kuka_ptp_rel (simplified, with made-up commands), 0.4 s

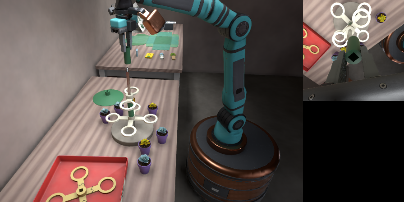R joints -6 7 68 0 105 -126, 696 63 445, 0 0 -100, -75 -67 0, 26. Base. Camera 779 913 747, -18 -81 -56, -97 22 -1

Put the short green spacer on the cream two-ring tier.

PTP_REL {A1 -0.54, A2 -0.04, A3 0.90, A4 0.02, A5 -0.94, A6 -0.18}
GRIP(20.5)
